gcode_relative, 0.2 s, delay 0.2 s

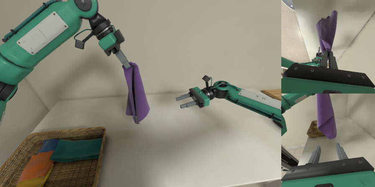R 535 -259 282, 0 94 -34, 100 1 1, 48. L 548 12 498, 7 -49 -87, 100 2 7, 5. Base. Head -5 36. Camera 143 -9 645, 80 -7 -59, -9 -100 0

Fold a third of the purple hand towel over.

T2 G91 G1 X0.0 Y0.0 Z0.0 A0.0 B0.0 C0.0 S0.0
